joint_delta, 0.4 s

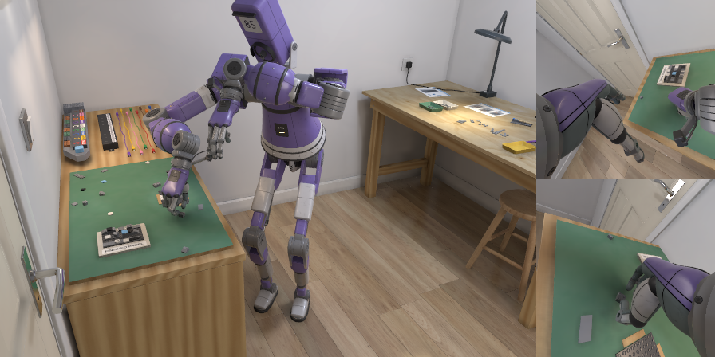R joints 90 46 -65 106 40 -76 57, 579 -169 26, -1 0 -100, 100 -1 -1, 12, tips 17 28 106, 17 66 108, 6 43 74, -10 40 66. L joints 132 16 -78 99 66 -98 79, 532 -39 250, 0 0 -100, -100 0 0, 96, tips 15 12 123, 21 -106 124, 4 -106 125, -13 -107 122. Torso joints 364. Base. Camera 1640 487 766, -84 -29 -46, -32 95 0

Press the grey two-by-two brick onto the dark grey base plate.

R486495495495479513509501t500500500i500499500m500501500r500500500 B500500500
